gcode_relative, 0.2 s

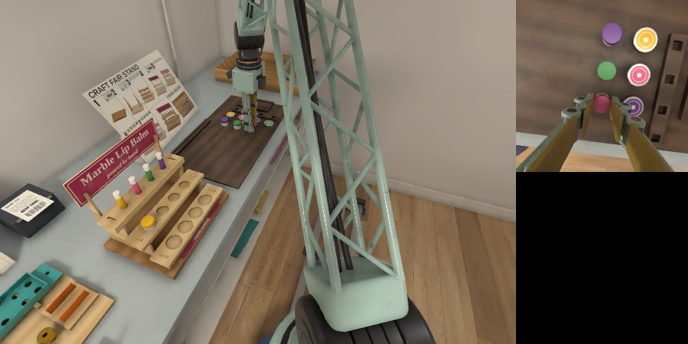R 784 -376 848, 0 0 -100, 49 -87 0, 32. Base. Head -38 44. Camera 45 160 1443, 57 -44 -70, -61 -79 0

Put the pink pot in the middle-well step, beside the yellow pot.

G91 G1 X-0.4 Y0.3 Z0.3 A0.0 B0.0 C0.0 S0.1
